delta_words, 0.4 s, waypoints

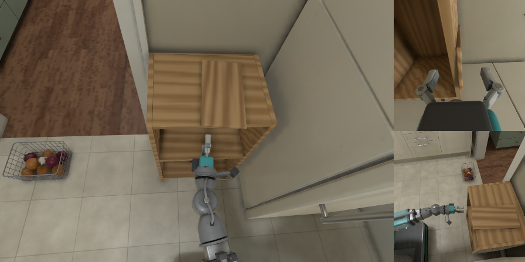R 88 613 278, 5 0 100, 0 -100 0, 70. Camera 1421, 8 89 45, 100 -9 0

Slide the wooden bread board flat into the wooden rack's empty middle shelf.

R right 71 away 39 cw 3 close 42
